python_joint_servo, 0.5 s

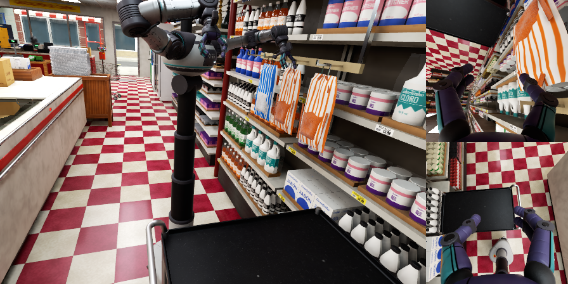R joints 154 75 52 125 75 100 -5, 311 -345 1536, 46 -45 -76, -71 -71 0, 40, tips 0 -26 96, 8 25 97, -8 25 97. L joints 115 52 79 99 95 62 110, 431 172 1499, 51 -27 -82, 47 88 -1, 55, tips 0 34 95, 8 -33 96, -8 -33 96. Torso joints 763. Camera 648 -1001 1560, -40 84 -37, 88 46 8
right.servo_j([2.694, 1.306, 0.900, 2.189, 1.310, 1.752, -0.093])
right.gripper.move(0.040)
right.move_thumb(0.000, -0.026, 0.096)
right.move_index(0.008, 0.025, 0.097)
right.move_middle(-0.008, 0.025, 0.097)
left.servo_j([2.001, 0.914, 1.371, 1.724, 1.656, 1.091, 1.919])
left.gripper.move(0.055)
left.move_thumb(0.000, 0.034, 0.095)
left.move_index(0.008, -0.033, 0.096)
left.move_middle(-0.008, -0.033, 0.096)
torso.move(0.763)

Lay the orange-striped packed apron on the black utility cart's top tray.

right.servo_j([2.694, 1.307, 0.900, 2.190, 1.310, 1.753, -0.093])
left.servo_j([1.954, 0.814, 1.381, 1.337, 1.744, 1.111, 1.681])
left.gripper.move(0.076)
left.move_thumb(0.000, 0.044, 0.095)
left.move_index(0.008, -0.043, 0.096)
left.move_middle(-0.008, -0.043, 0.096)
